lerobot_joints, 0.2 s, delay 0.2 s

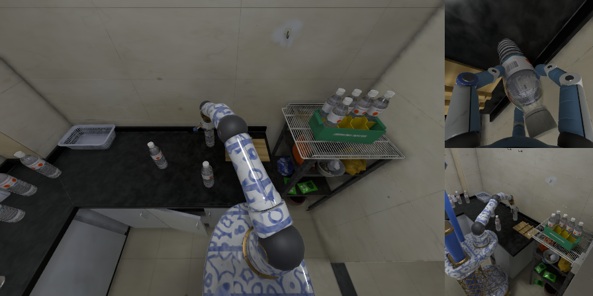R joints -22 63 -2 56 -6 42 20, 716 237 153, 33 4 -94, 94 10 33, 58, tips 0 -35 147, 34 20 147, -31 18 147. Torso joints 583. Base. Head 0 52. Camera 16 151 850, 62 0 -78, 0 -100 0
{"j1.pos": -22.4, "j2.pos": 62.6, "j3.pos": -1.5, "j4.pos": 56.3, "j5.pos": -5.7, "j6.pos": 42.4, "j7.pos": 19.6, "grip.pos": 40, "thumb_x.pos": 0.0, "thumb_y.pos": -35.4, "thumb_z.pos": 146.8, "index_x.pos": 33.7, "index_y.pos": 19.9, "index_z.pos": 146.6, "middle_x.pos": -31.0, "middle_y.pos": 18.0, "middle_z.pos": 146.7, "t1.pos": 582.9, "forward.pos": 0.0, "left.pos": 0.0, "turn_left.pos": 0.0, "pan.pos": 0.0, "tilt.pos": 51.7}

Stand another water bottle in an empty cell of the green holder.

{"j1.pos": -21.9, "j2.pos": 55.5, "j3.pos": -1.9, "j4.pos": 60.6, "j5.pos": -5.4, "j6.pos": 45.2, "j7.pos": 19.9, "grip.pos": 29, "thumb_x.pos": 0.0, "thumb_y.pos": -22.5, "thumb_z.pos": 143.2, "index_x.pos": 18.9, "index_y.pos": 11.1, "index_z.pos": 141.7, "middle_x.pos": -17.2, "middle_y.pos": 10.3, "middle_z.pos": 141.8, "t1.pos": 583.2, "forward.pos": 0.0, "left.pos": 0.1, "turn_left.pos": 0.0, "pan.pos": -0.1, "tilt.pos": 51.6}
